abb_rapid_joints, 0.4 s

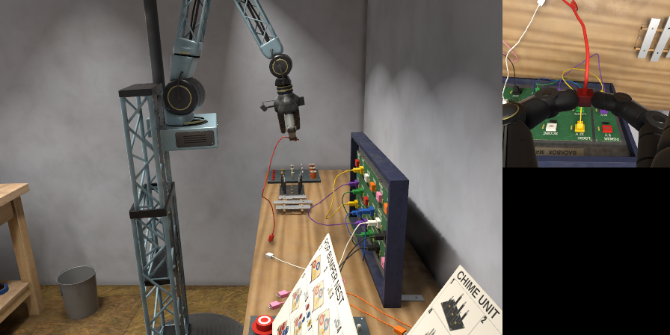R joints 12 9 3 144 5 20 -97, 462 -59 421, 14 1 -99, 12 99 3, 14, tips 0 -21 157, 30 120 161, 0 16 160, -30 124 157. Torso joints 810. Base. Camera 187 -1568 753, 7 96 -28, 100 -9 -5
MoveAbsJ [12.2,9.1,2.6,143.8,5.0,19.5,-97.1], vmax, fine, tool0;
g_MoveTo 13.8;
Set_thumb [0.0,-21.3,157.5];
Set_index [30.3,119.8,161.3];
Set_middle [0.0,15.8,159.6];
Set_ring [-30.3,124.3,157.4];
Set_torso [809.8];
Set_base [0.0,0.0,0.0];

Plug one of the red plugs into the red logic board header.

MoveAbsJ [23.9,18.7,9.3,144.1,9.7,4.0,-108.1], vmax, fine, tool0;
g_MoveTo 0.0;
Set_thumb [0.0,-11.7,152.3];
Set_index [30.3,119.4,161.6];
Set_middle [0.0,0.9,151.7];
Set_ring [-30.3,124.7,157.3];
